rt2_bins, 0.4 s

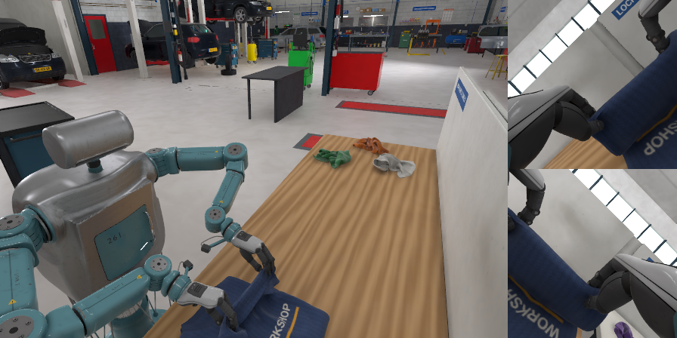R 601 -80 966, 55 4 -83, 83 5 55, 4, tips 6 33 124, 21 48 125, 7 55 127. L 604 111 964, 55 -4 -83, -83 7 -55, 2, tips 21 -41 123, 20 -59 126, 7 -56 126. Base. Camera 885 -444 1623, -43 78 -45, 88 48 -3

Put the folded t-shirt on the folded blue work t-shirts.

0 122 128 122 128 126 127 254 128 128 128 128 128 128 128 128 128 121 128 122 127 126 127 255 128 128 128 128 128 128 128 128 128 128 128 128
